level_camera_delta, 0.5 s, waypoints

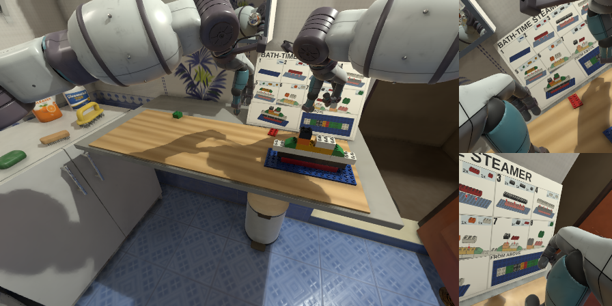R 300 251 565, 5 99 11, 90 -9 42, 32, tips 24 22 137, 24 94 138, 9 55 93. L 37 228 551, 2 100 4, -36 4 -93, 58, tips 22 -18 153, 34 -97 155, 9 -97 155. Base. Head 11 38. Camera 385, 0 61 79, 100 0 0

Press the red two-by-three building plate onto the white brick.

R417554534511563504500t500500500i500500500m500500500 L384536579501504500499t500500500i500500500m500500500 B500500500
